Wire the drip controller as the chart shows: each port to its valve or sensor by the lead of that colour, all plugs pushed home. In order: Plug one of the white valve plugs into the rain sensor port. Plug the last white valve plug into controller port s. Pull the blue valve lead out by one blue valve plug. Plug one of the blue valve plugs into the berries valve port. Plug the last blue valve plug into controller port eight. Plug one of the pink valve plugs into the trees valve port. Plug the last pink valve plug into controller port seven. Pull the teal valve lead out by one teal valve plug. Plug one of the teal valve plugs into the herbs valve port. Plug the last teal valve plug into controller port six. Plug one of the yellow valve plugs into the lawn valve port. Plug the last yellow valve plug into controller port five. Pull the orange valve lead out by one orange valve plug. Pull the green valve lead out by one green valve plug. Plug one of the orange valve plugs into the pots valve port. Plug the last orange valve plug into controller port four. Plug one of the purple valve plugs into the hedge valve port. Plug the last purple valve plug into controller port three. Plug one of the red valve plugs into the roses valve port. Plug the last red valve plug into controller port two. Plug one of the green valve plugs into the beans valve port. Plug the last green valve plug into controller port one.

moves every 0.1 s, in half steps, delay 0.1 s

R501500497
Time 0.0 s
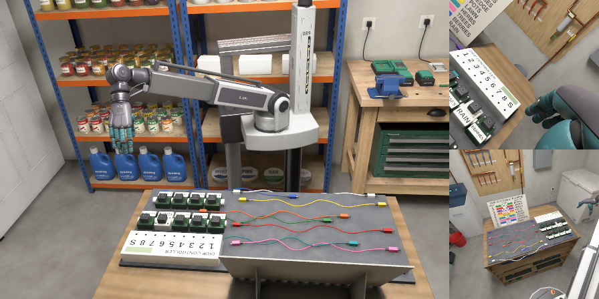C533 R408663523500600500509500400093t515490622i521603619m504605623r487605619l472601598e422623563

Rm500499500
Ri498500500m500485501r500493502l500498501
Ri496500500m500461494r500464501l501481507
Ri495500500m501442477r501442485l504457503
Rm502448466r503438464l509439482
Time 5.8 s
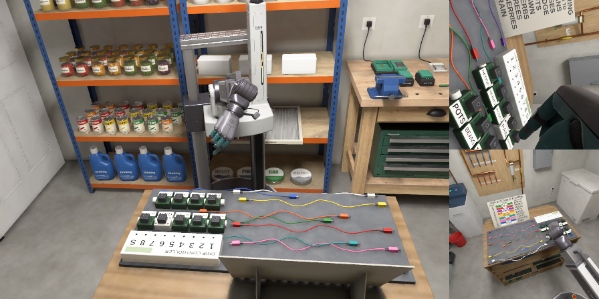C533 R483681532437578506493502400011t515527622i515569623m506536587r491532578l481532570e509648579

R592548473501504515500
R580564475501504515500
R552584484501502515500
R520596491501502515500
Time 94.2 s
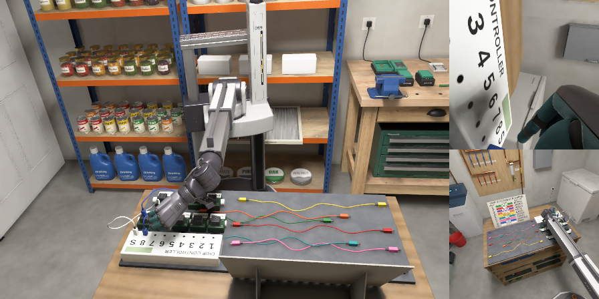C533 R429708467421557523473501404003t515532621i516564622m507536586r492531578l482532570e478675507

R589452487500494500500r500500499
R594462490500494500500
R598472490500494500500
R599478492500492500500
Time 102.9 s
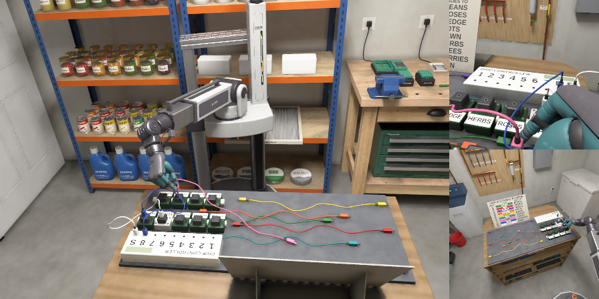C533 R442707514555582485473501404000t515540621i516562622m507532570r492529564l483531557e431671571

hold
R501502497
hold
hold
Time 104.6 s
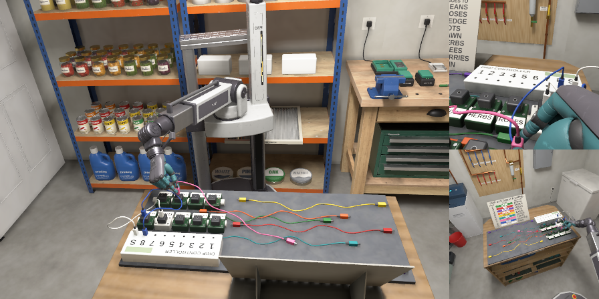C533 R442710515556581484473500404000t515541621i516562622m507532570r492529564l483531557e431674572

R502508499
R501508497
hold
R502506499
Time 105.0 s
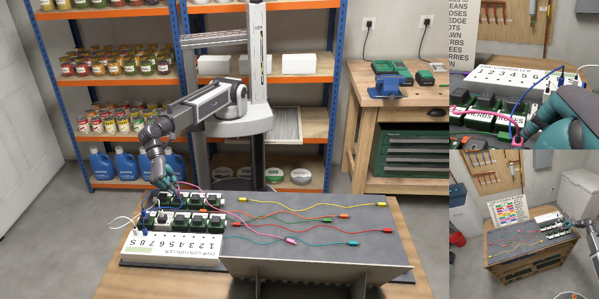C533 R442711515556581483473499404000t515541621i516562622m507532570r492529564l483531557e431675572

R502506499
hold
hold
hold
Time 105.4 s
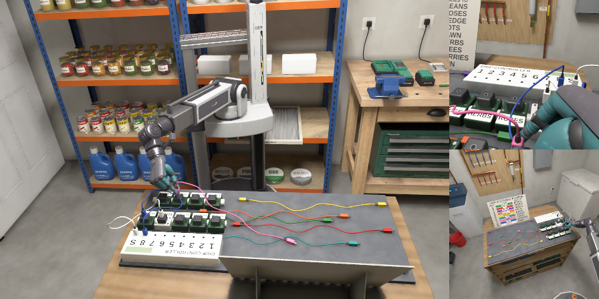C533 R442711515556581483473499404000t515541621i516563622m507532570r492529564l483531557e431675572

R501508497
R503512497
R504514499
R504514499
R502514499
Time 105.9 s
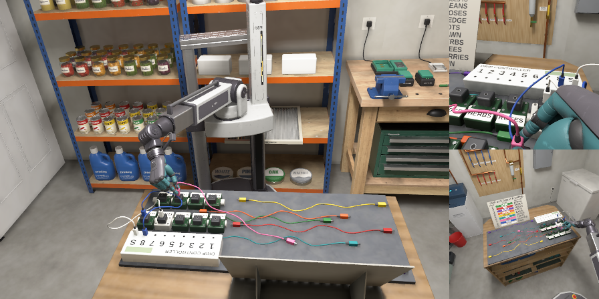C533 R442711515556581483473499404000t515541621i517563622m507532570r492529564l483531557e431675572

R504516499
R504518499
R504518499
R504516499
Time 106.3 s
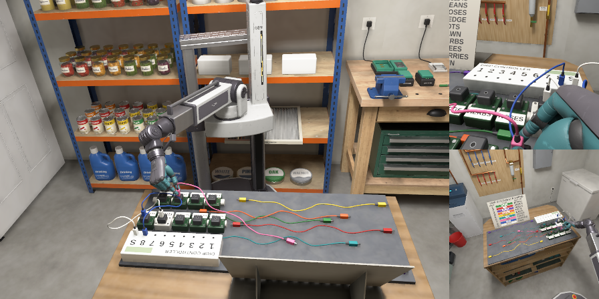C533 R442712515556581483473499404000t516542621i517563622m507532570r492529564l483531557e431676572

R504516499
R504518499
hold
R504512499
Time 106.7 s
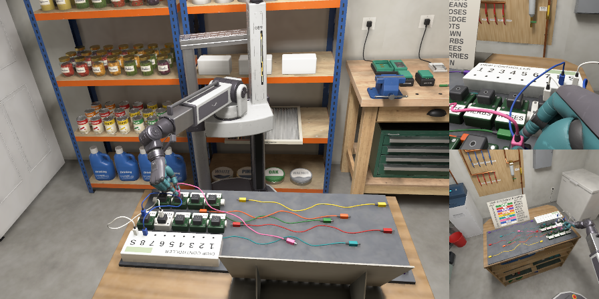C533 R442713515556581483473499404000t516542620i517563622m507532570r492529564l483531557e431677572

R503508497
R503508497
R504508499
hold
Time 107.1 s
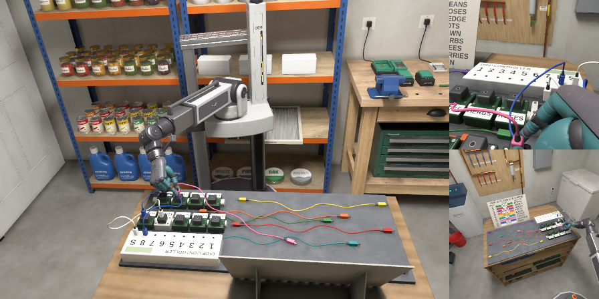C533 R442712515556581483473499404000t516542621i517563622m507532570r492529564l483531557e431676572

hold
R502504499t502518492i502480494r500500499l501500500
R502502499t501500500i501500500r500499500l500499500
R502502499t500499500i500501500r499500500l500500501
Rr500501500l500500501
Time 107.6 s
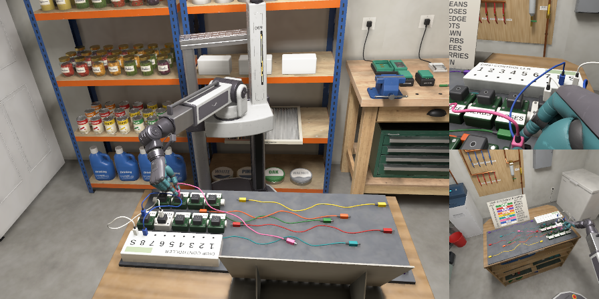C533 R442712515556581484473499404000t516541621i516565623m507532570r492528564l483530556e431676572

R501502496t500499500i500499500r500501500l500501500
Ri500500501
R500502494t500495500i500504501m500500501l501500501
R500502494t500489500i499505500m500500503r500500505l500500506
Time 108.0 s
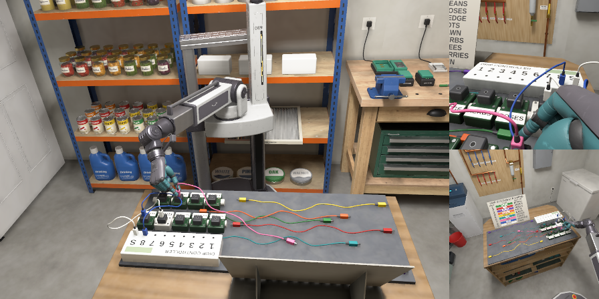C533 R442712515556581484473500404000t516538621i516565623m507532570r492529565l482531557e431676572

Rt500488500i499503500m499502511r500499506l500500509
R499500496t500492501i499500500m500501508r499501509l500500505
R499500498t499498501i499498500m499503511l500501507
Ri500498500m500502507r499502505l500501506
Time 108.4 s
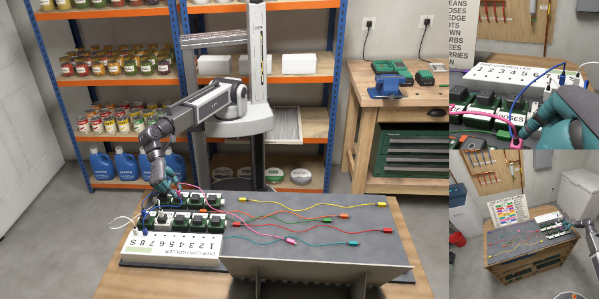C533 R442712514556581484473500404009t515527622i515569623m507533579r492529573l482531564e431676571

Ri500498500m499502507r500501503l500501503
R500498500503500501500t500501500m500501503r500501503l500501502
R500496500m500501502l500501502
Rl500501503
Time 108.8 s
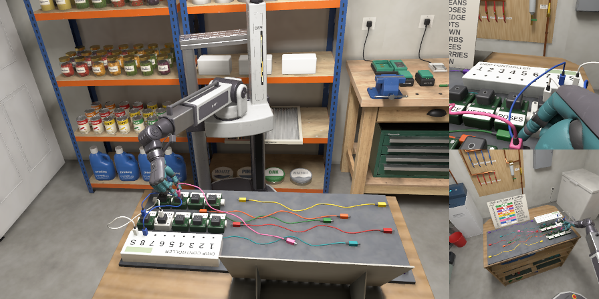C533 R442712514556581485473500404008t515528622i515567623m506536586r491531577l482532568e431676571

R499500498501500502500
hold
Rl500500501
Rt500502500i500498500
Rt500506500i500495499
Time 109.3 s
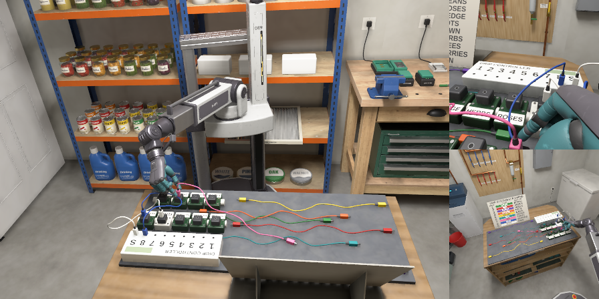C533 R442712514555582485473501404008t515528622i515566623m506536586r491531579l482532570e431675571

R500500500
Rt500505500
Rt500505500i500503501
Rt500504500i499506501
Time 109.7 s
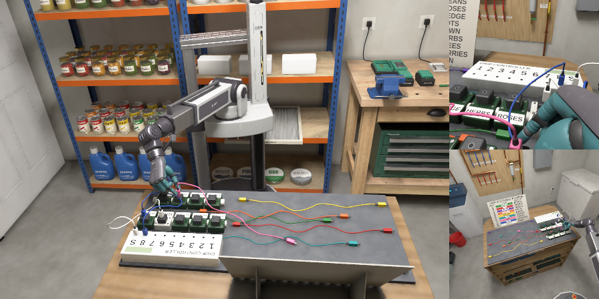C533 R442712514555582485473501404000t515534622i516562622m506536586r491531579l482532570e431675571

Rt500505500
Rt500503499i500499500r500500499
Rt501514494i502485497m500499498r500499497l501500498
Rt504525486i505472491m500498496r500499496l501499496
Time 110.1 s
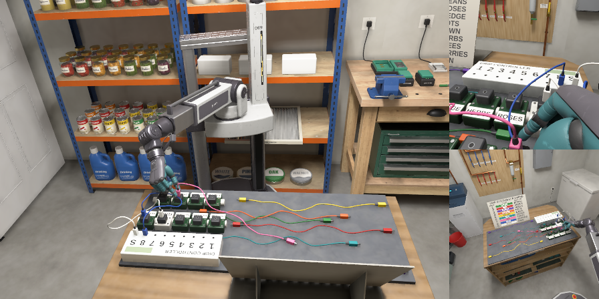C533 R442712514555582485473501404000t515537623i515567623m506536587r491531579l482532570e431675571

Rt505533480i506466486m500498496r500499496l502499496
Rm500498496r500499496l502499496
Rt505532481i503467485m500498496r500499496l501500496
Rm500498496r500499496l501499496
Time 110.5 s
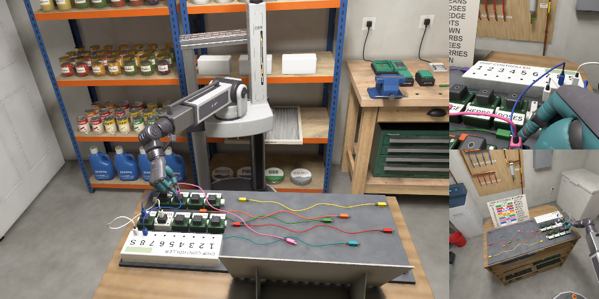C533 R442712514555582485473501404000t515541621i517562622m506535583r492530574l483531565e431675571

Rt506533480i506465484m500498496r500499496l501499496
R499500498m501499496r500499496l501500496
hold
Rt506534480m501499496r500499496l500500498
Rm500499496r500499496l500500498
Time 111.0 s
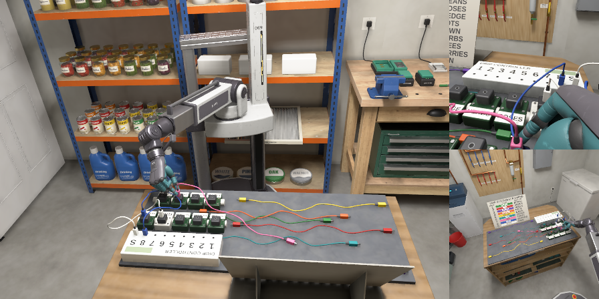C533 R442712514555582485473501404000t514540621i516562622m507535580r492529569l484531559e431675571

R497502499
Rm500499496r500500496
R499504498m500499496
hold
Rm500499496
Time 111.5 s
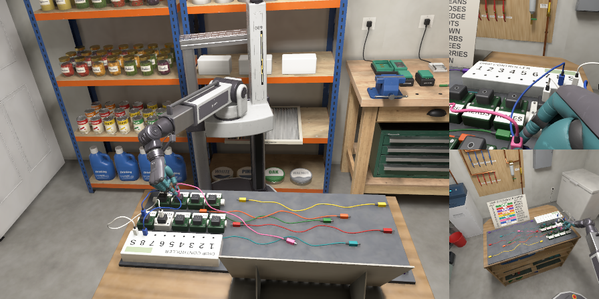C533 R442712514555582485473500404000t515541621i516562622m507534575r492528565l483531557e431675571

Rm500499496r500501498
hold
Rm500500497
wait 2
R500506500
hold
R500508500
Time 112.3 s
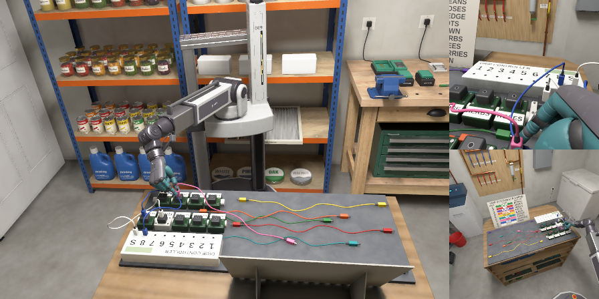C533 R442712514555582485473500404000t515541621i516562622m507533570r492529565l483531557e431675571

R502510499
R502512499
R501514497
R501516497
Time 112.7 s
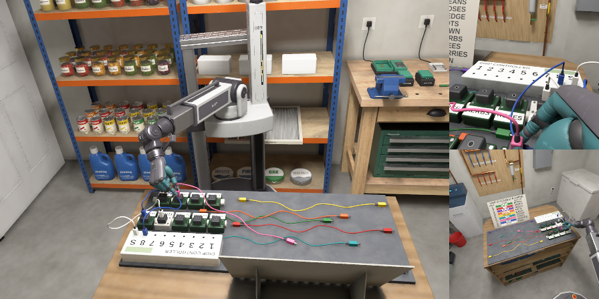C533 R442712514556582484473500404000t515541621i516562622m507533570r492529565l483531557e431676571

R504516499
R504516499
hold
R501512497
R501508497
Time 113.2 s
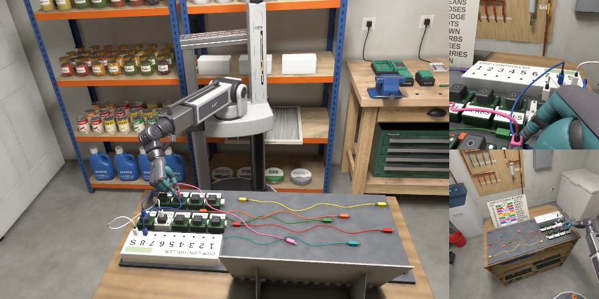C533 R442713515556582484473500404000t516541621i516562622m507533570r492529565l483531557e431676571

hold
hold
R501506497t505533481r500500498
R502502499t503523488i504473490m500500503r500500501l500500502
R502502499t501504497i501490498m500501510r499501506l500500506
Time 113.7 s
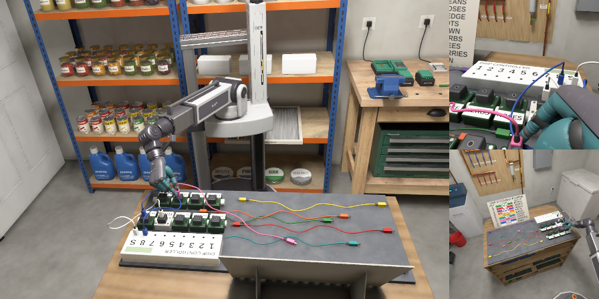C533 R442712514555582484473500404000t515541621i516562622m507533570r492529565l483531557e431676571

Rt500489500i499503500m500502513l499501512
R501502497t499487501i498504500m500502509r499503511l499501508
R501502497t499487501i498505500m499503508
R501500496t500494501r500501503l500501502
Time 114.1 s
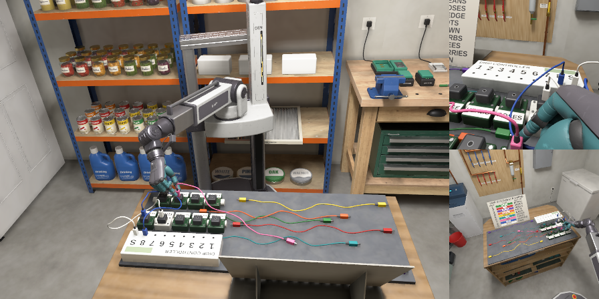C533 R442713514555582485473500404001t515534621i516565623m507534582r491530573l482531565e431676571

R500500494i500501500r500500502l500501505
Rt500501500
Rt500501500i500499500r500500501
hold
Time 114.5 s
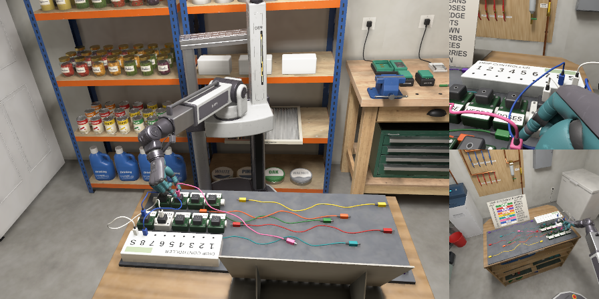C533 R442712514555582485473501404009t515528622i515567623m506537587r491531579l482532570e431676571

hold
R494484500
R490464501
R495434498
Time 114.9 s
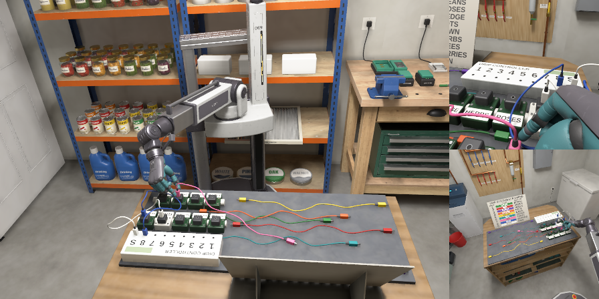C533 R441710514555582485473501404009t515528622i515567623m506537587r491531579l482532570e430675571

R509418488
R540426471
R572450457500504500500
R591470451500506500500
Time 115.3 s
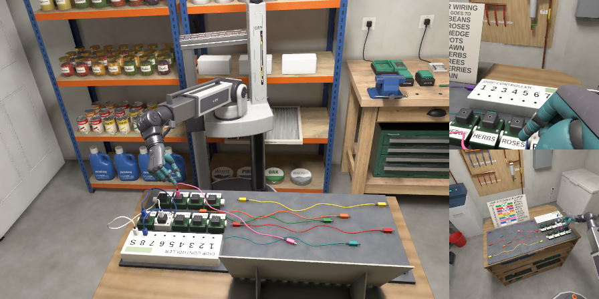C533 R446695510555582485472501404008t515528622i515567623m506537587r491531579l482532570e433662568

R594482449500508500500
R596490449499508498500
R596494449499508498500
R596498449500508500500
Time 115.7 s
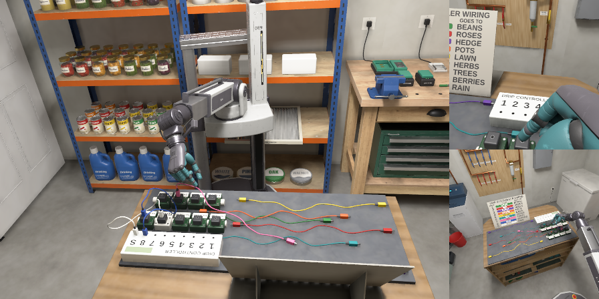C533 R466692500554582482467501406008t515528622i515567623m506537587r491531579l482532570e450658560

R597500450498508501500
R597502450498506501500
R597504450500506500500
R596508449499508498500
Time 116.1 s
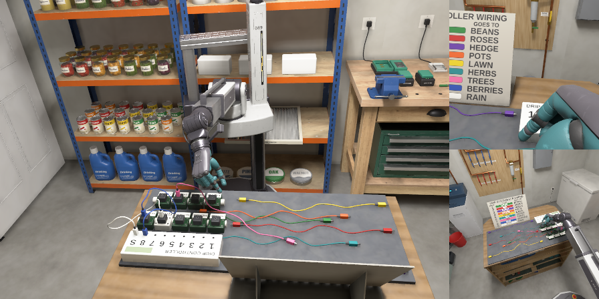C533 R486692489553582479462501407008t515528622i515567623m506537587r491531579l482532570e469658552

R594512449499508498500
R593518450500508500500
R593526452498508501500
R589538453498508501500
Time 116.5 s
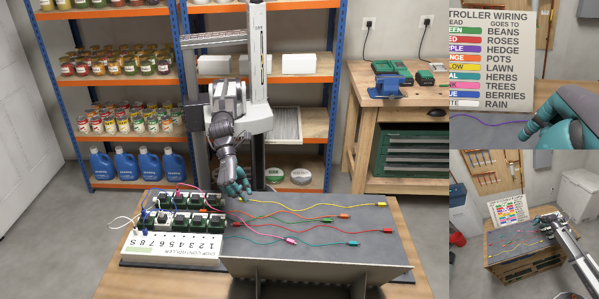C533 R507695479552582476457501410008t515528622i515567623m506537587r491531579l482532570e488659543

R584548455500508500500
R574562457500508500500
R565572462499508498500
R551578469499508498500
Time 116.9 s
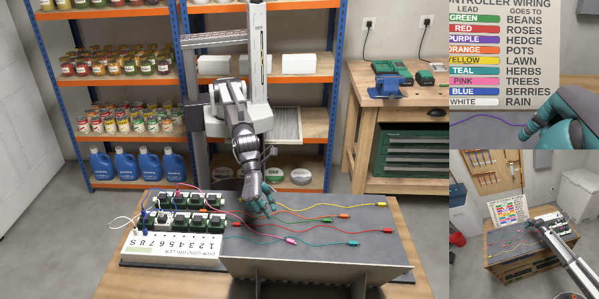C533 R524706470550582473452501412008t515528622i515567623m506537587r491531579l482532570e505668535

R539576478500508500500
R524560485500506500500
R516540490500504500500
R506520494
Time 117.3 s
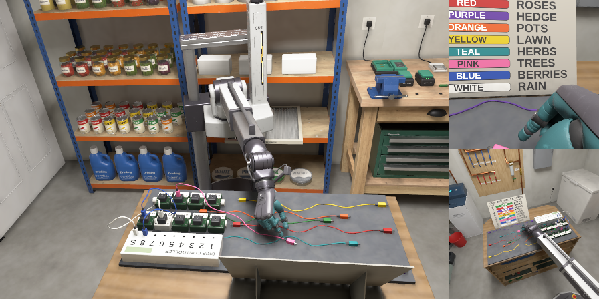C533 R532720465549582471448501415008t515528622i515567623m506537587r491531579l482532570e515681530

hold
hold
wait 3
R496498501
hold
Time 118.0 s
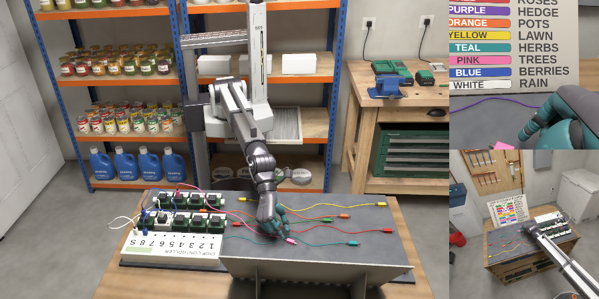C533 R532722465549582471447501415008t515528622i515567623m506537587r491531579l482532570e516683530

R496500499
hold
hold
R503502497
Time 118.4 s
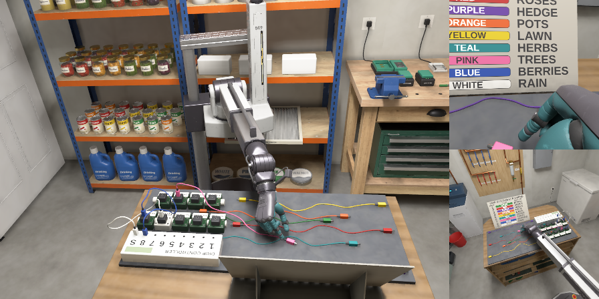C533 R532722465549582471447501415008t515528622i515567623m506537587r491531579l482532570e515683530

R508506493
R511508490498502501500
R512512487
R511516490500500500500
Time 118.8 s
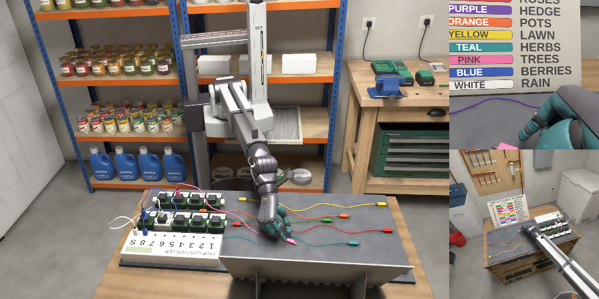C533 R534723463548582469447500415008t515528622i515567623m506537587r491531579l482532570e517684529

R508518493
R505514496
R501508497
R499504498
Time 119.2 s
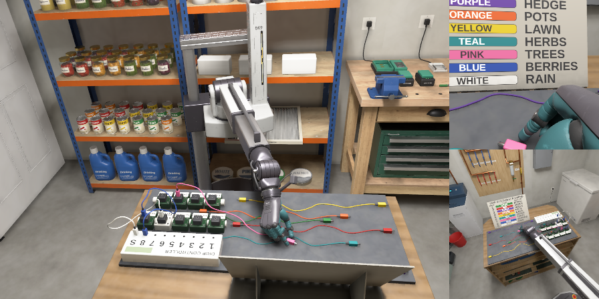C533 R536726462548582470447500415008t515528622i515567623m506537587r491531579l482532570e519687527

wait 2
Rt500503500i501496499
Rt500504500i501495499
Ri501497499
Rt500505500i500502501
Rt499505500i499504501
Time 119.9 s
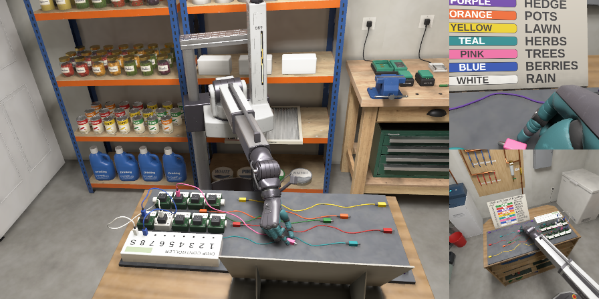C533 R536726462548582470447500415005t516530622i516562622m506537587r491531579l482532570e519687527

Rt499505500
Rt499506500i500498500
Rt499506499i500495499
Rt499507499i501495499
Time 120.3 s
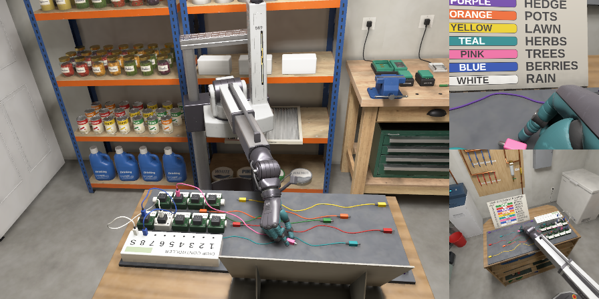C533 R536726462548582470447500415003t516533623i515566623m506537587r491531579l482532570e519687527

Rt499506499
Rt499501499i499506501
Rt500514494i501492498m501499498r500499497l501500499
Rt502526487i503478493m501498496r500499496l501499496
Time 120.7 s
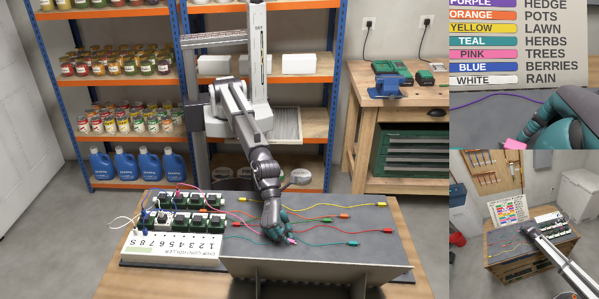C533 R536726462548582470447500415000t516536623i516563622m506537587r491531579l482532570e519687527

Rt504533480i506466485
Rt503524487i505474491m500498496r500499496l502499496
Rt502515493i503483495m500498496r500499496l502500496
Rt501512495i502487497m500498496r500499496l501500496
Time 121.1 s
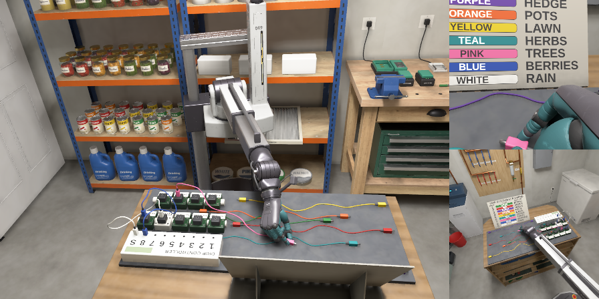C533 R536727462548582470447500415000t516541620i516562622m507535584r491530575l483531566e519687527

Rm500498496r500499496l501499496
Rm500499496r500499496l500499496
Rm500499496r500499496l500499496
Rm500499496r500499496
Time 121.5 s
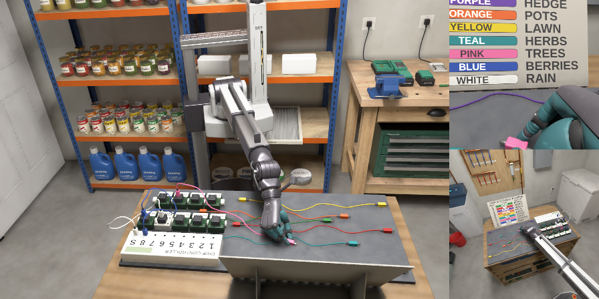C533 R536727462548582470447500415000t516540621i516562622m506534580r492529572l484531562e519687527

R496490501m500499496r500499496l500501498
R493474505m500499496r500500496
R486448509501500502500m500499496
R480418516503498508500m500499496r500500497
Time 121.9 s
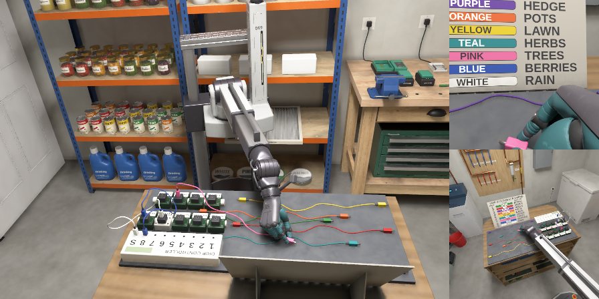C533 R535724462548582470447500415000t516540621i516562622m507533575r492528567l483531557e518685528

R477400519505498513500
R474394518508498516500t502515494i503485496m500500497r500500497
R474394518509498518500t502518491i503481494
R474394518509496518500t503522489i504477492r500501498
